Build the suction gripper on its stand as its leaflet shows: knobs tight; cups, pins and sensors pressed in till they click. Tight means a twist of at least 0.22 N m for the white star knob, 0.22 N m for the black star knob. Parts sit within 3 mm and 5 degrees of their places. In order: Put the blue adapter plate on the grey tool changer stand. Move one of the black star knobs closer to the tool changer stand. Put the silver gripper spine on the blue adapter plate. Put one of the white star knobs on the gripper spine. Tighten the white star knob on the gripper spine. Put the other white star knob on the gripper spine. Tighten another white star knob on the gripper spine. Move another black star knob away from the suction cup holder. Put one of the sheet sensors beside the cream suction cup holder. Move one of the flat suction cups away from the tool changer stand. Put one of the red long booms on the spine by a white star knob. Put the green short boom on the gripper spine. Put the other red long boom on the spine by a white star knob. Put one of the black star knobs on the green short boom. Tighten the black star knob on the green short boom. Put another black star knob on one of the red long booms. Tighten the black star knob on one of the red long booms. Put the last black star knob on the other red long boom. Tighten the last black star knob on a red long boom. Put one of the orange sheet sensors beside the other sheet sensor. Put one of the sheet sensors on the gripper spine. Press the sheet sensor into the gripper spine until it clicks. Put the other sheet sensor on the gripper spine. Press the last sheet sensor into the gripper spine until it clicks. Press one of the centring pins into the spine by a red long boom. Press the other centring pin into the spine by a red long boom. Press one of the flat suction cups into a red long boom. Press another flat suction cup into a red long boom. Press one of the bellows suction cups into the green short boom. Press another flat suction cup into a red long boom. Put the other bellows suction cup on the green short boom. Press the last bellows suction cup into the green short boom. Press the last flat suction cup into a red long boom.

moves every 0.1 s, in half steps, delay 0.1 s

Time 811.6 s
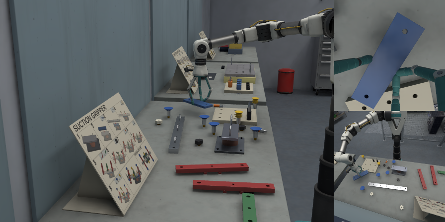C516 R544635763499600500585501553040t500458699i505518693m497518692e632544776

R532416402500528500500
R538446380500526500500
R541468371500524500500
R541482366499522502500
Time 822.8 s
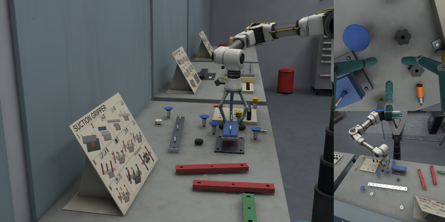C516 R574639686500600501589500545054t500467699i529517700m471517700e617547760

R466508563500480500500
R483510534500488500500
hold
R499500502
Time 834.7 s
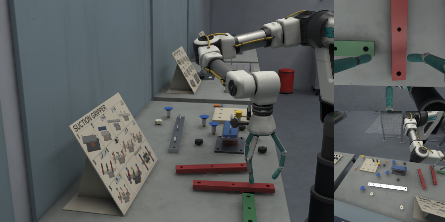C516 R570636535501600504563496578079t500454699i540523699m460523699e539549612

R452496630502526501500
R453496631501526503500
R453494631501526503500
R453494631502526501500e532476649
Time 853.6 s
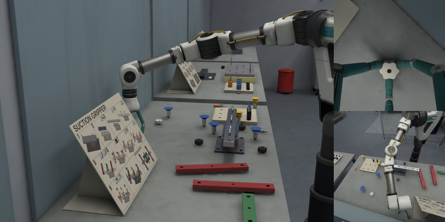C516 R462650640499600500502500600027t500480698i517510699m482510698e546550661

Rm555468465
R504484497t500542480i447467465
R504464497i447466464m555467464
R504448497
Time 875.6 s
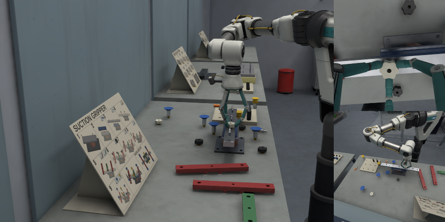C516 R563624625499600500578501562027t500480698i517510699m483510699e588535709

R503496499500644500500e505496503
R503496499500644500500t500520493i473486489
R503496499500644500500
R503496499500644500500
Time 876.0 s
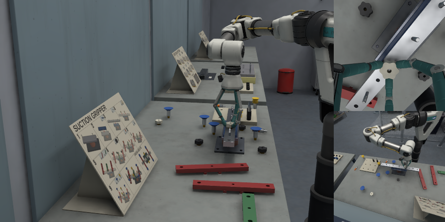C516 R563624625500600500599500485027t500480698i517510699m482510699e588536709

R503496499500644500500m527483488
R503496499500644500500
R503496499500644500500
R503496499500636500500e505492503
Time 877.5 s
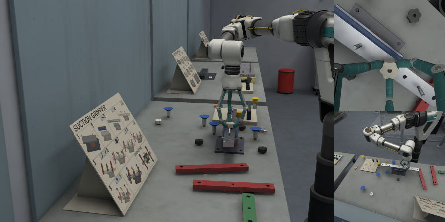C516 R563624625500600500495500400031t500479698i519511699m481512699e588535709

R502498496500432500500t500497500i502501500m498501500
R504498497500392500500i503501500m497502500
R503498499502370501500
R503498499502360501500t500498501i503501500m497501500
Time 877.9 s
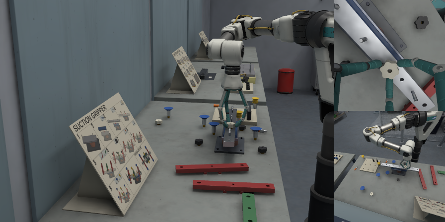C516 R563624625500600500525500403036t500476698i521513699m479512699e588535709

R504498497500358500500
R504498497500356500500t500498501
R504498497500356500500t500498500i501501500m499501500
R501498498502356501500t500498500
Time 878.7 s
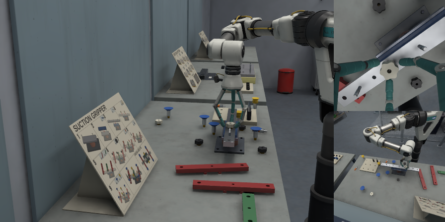C516 R563624625499600500595501532044t500472699i524514699m476514699e588536708

R503498499500356500500
R503498499500356500500
R503498499500356500500
R503498499500356500500
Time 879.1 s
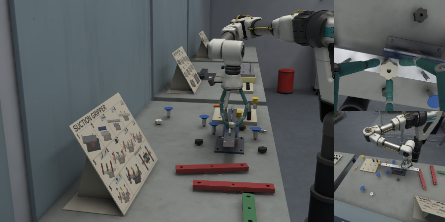C516 R563624625499600500541501591044t500472699i524514699m476514699e588535709

R504498497500356500500e508492506
R502498496500358500500
R502496496500356500500
R503498499500356500500
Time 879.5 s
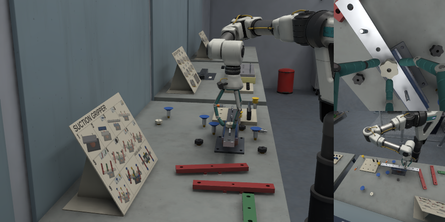C516 R563624625500600499460500592044t500472699i525514699m476514699e588535709

R503498499500356500500
R503498499500356500500
R501498498500356500500
R502498496500356500500
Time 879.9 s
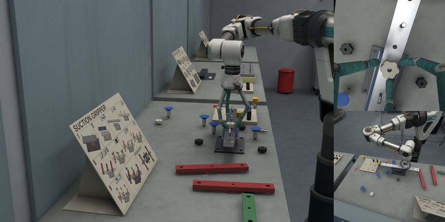C516 R563624625500600499406500533044t500472699i525514699m476514699e588535709

R502498496500356500500e503492504
R504498497500382500500
R503496499500426500500
R504498497500466500500
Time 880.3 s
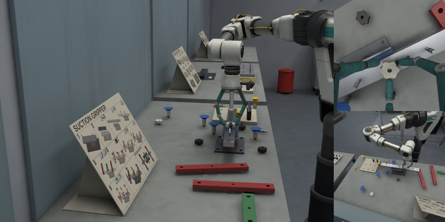C516 R563624625500600500411500455044t500472699i525514699m476514699e588534708

hold
hold
hold
Rt500502500i498499500m502499500
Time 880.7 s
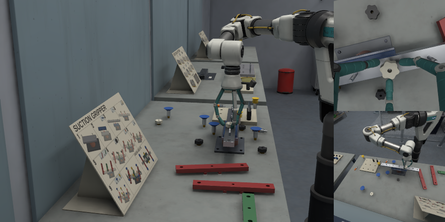C516 R563624625500600500419500442044t500472699i525514699m476514699e588534708

R503496499500510500500t500507500i493496500m507496500
R503496499500546500500t500501500i498499500m502499500
R503498499500588500500t500509498i488493497m511493497
R503498499500620500500t500503500i497498500m502499500
R501498498502632501500t500503501i501501501m503498501
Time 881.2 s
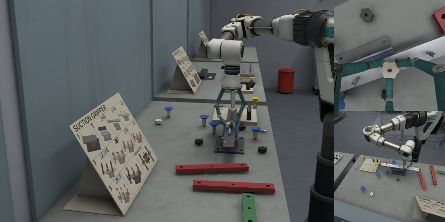C516 R563624625500600500408500460033t500477699i520511699m481511699e588534709

R503498499502638501500t500503499i493498498m505496498
R504500497500638500500t500513496i480491493m517489494
R502498496499640502500t500519493i473486489m523485490
R503498499499640502500t500518494m522486491
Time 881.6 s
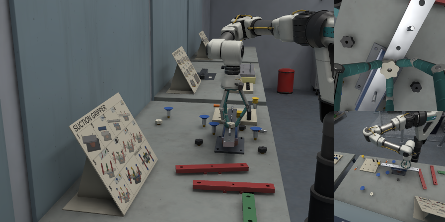C516 R563624625500600500407500536029t500479699i519510699m483511699e588535709

R503498499500640500500i476486490
R501498498500640500500e508494506
R501498498500640500500m523487491
R501498498500640500500
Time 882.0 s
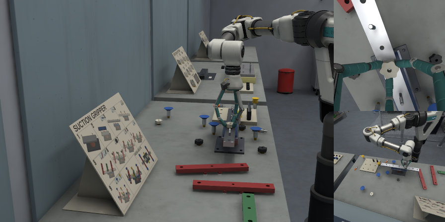C516 R563624625500600499461501592028t500480698i518510699m483510699e589535709

R501498498500640500500t500518494i475486490m524487490
R501498498500640500500t500521492i472484488m527485488
R501498498502640501500
R503496499502640501500t500520493
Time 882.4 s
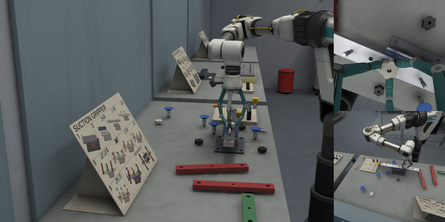C516 R563624625500600499539501592028t500480698i518510699m483510699e588535709

R503496499502640501500
R502496501500640500500e509494505
R502496501500640500500
R502496501500640500500
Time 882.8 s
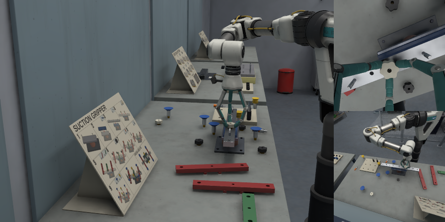C516 R563624625500600500594500535028t500480698i518510699m483510699e588536708

R503498499502640501500
R503498499502632501500
R503496499502594501500
R503496499500552500500
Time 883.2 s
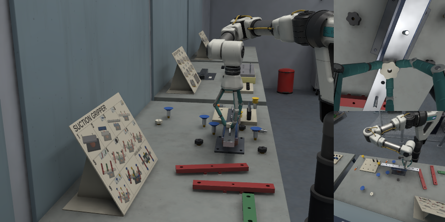C516 R563625625500600500591500458028t500480698i518510699m483511699e588536708

hold
Rm526482488
hold
hold
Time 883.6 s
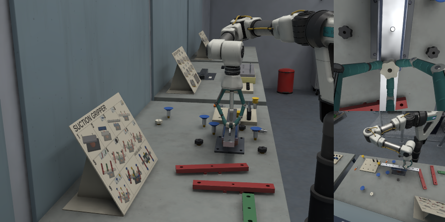C516 R563624625500600500579500438028t500480698i519509699m484511698e588536708

R504496500500522500500
R504496502500544500500i470486488m525482488
R504496500502562501500
R504496500502568501500
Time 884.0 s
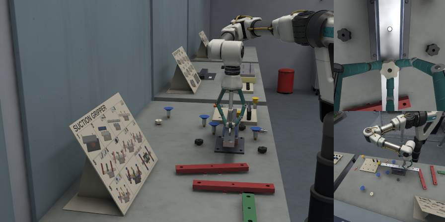C516 R563624625500600500572500431028t500480698i519509699m484511698e588536708

R504496500502570501500
R504496500500566500500i470487488m524480488
R504496500500548500500
Ri468489488m522478489
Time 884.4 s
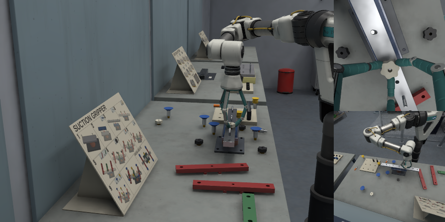C516 R563624625500600500541501409028t500480698i520508699m485513698e588536708

hold
Ri467491488m521477489
hold
Ri466491488m520476489
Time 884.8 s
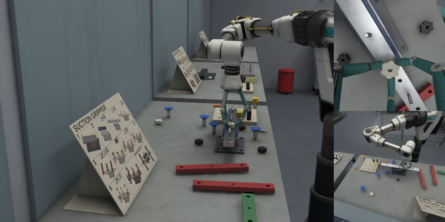C516 R563624625500600500531500405028t500480698i521508699m486513698e588536708

R506496501500510500500
R506496501500524500500
R506496501500538500500i466492487m520475488
R505496498500546500500
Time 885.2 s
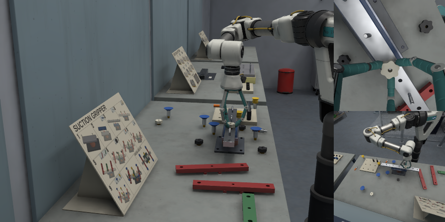C516 R563624625500600500527500404028t500480698i520508699m485513698e588536709

R505496498500540500500t501519494i465493487m520474488e504490502
R505496498500528500500
Rt501519494i464494487m519473488
hold
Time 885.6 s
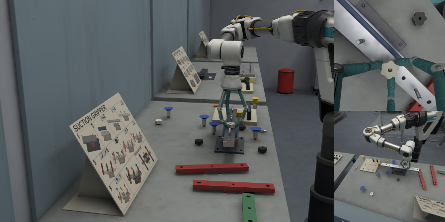C516 R563624625500600500506500400028t500480698i521508699m486513698e588535708

Rt501519494i464495487m518472488
hold
Rt501515495i475491491m517484492
Rt500505499i490499498m505493498
Rt500499500i500501500m499500500
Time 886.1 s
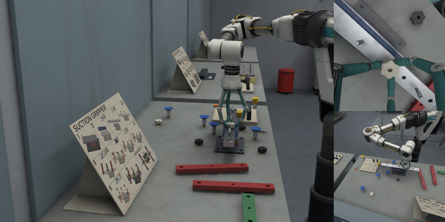C516 R563624625500600500504500400029t500480698i521508699m486513698e588535708

R507494499t500499500i501501500m498500500
Rt500498500i501501500m498500500
Rt500498500i502502500m499500500
Rt500497500i503502500m498500500
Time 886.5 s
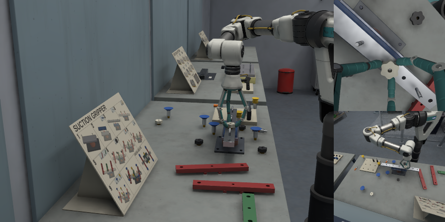C516 R563624625500600500503500400034t500477698i523509699m483515699e588535709

hold
Rt500500499m498500499
R501482498500496500500t500496500i503503500m494502500
R501456498500488500500t500493501i504505500m492502500
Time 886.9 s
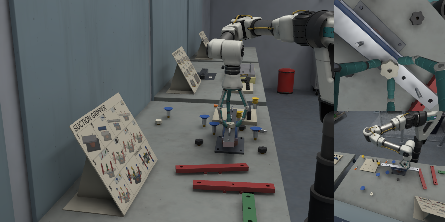C516 R563624625500600500503500400039t500475698i525511699m481515698e588535709

R488440514500472500500m492501501
R466444545502450501500t500496501i502503500
R443466577502434501500
R428492598500428500500i500501500
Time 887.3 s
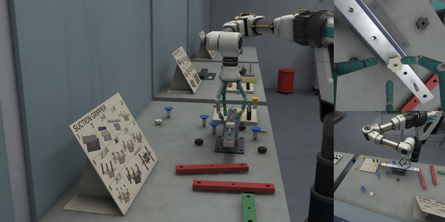C516 R560616629500600500521500402053t500468699i529516699m472517699e591533710

R419512607500430500500
R417522610500432500500m499500500
R417526610502432501500
R417528610501432503500
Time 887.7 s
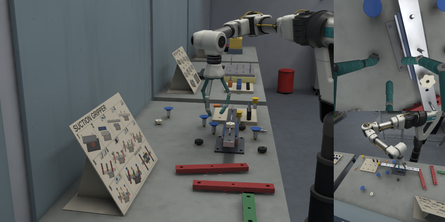C516 R546618647501600500558499418053t500467699i529516699m472516699e601532714

R417528610501434503500
R417528610501434503500
R417526610501434503500
R415526609501432503500
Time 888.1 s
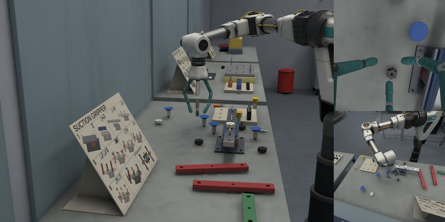C516 R532623666500600499584499446054t500467699i529517699m471517699e604532715

R417526610503432504500
R418526609503434504500
R418526609502434501500
R415526609502434501500
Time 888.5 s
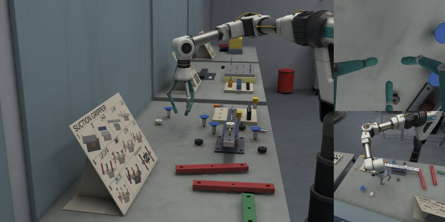C516 R517628685500600500598500481054t500467699i529517699m471517699e600533714

R415526609501434503500
R417526610501434503500e435516469
R421526608501434503500
R421528603503434504500
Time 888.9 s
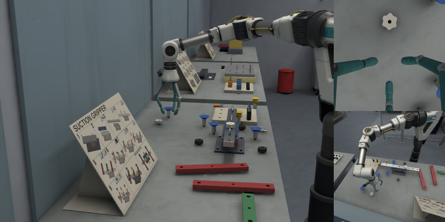C516 R503633703501600499598500519054t500467699i529517699m471517699e591536710

R431530588503440504500
R450532567503448504500
R470524541503464504500
R487514520
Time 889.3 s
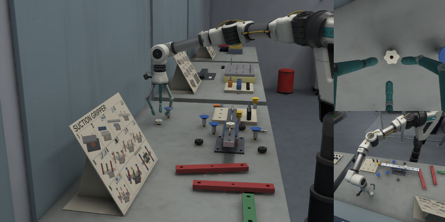C516 R491639718500600499586500550054t500467699i529517699m471517699e578540702

hold
hold
hold
hold
R505496496500498500500
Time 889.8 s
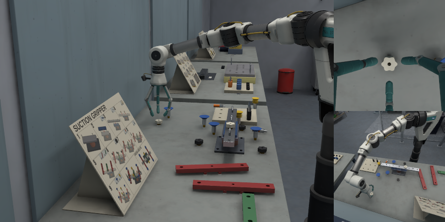C516 R490640720499600500584501555054t500467699i529517699m471517699e576542700

R505500496
R505518496
R505538496501500498500
R505550496
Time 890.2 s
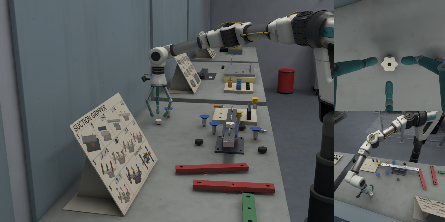C516 R490642720499600500583501556054t500467699i529517699m471517699e576542700

R504546497
R504530497
R505514498
hold
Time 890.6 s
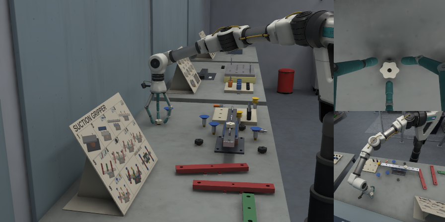C516 R490649720500600500583500555054t500467699i529517699m471517699e573546697

hold
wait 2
Rt500505500i495497500m505498500
Rt500511500i490495500m509495500
Rt500512500i490494500m510494500
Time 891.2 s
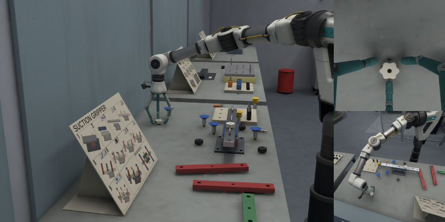C516 R490650720500600500583500555052t500468699i528516699m472516699e573547697

Rt500510500i491495500m510494500
Rt500511497i486492496m514492496
Rt500527489i466481484m533481484
Rt500542479i448470468m551470468
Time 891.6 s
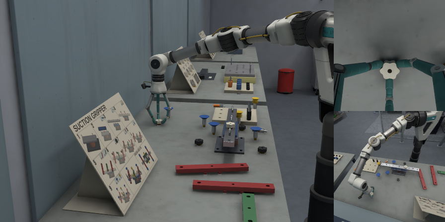C516 R490650719500600500583500555029t500480700i519511700m481511700e573547697

Rt500544478i445468464m555468464
R505484496t500542479i445467463
R505464496t500541480i445466463m554466464
R504448497
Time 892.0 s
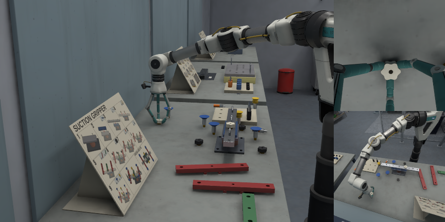C516 R490650719500600500583500555026t500484697i517511699m483512699e573547697

R505444498
R505456498
R504472497
hold
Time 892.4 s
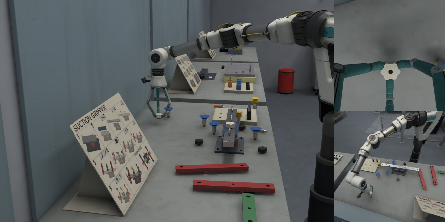C516 R490642719500600500583500555026t500483697i517511699m483511699e575543700

R504492497
hold
hold
Rt500540481m555467463
hold
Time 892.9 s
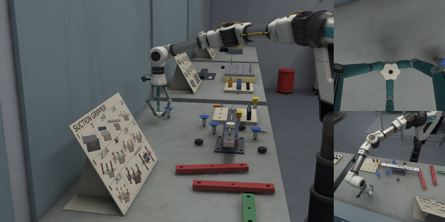C516 R490641719500600500583500555026t500483697i517511699m483511699e575542700

hold
R506494496
hold
hold
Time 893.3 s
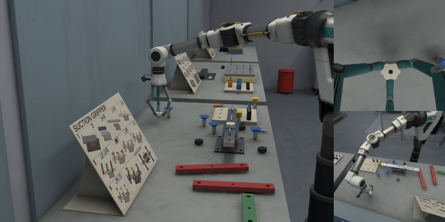C516 R490641719500600500583500555026t500483697i517511699m483511699e575542700

hold
hold
R525488481500478500500
R549482466499456502500
R576472447499428502500
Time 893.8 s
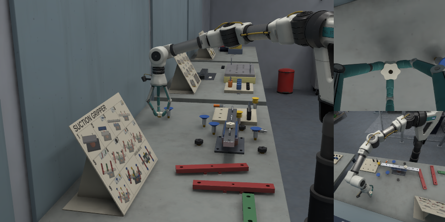C516 R491641719500600500582500557026t500483697i517511699m483511699e577542701

R595466436499410502500
R604462427499400502500
R609462423497396501500t500540482i444467462
R609462423498394499500
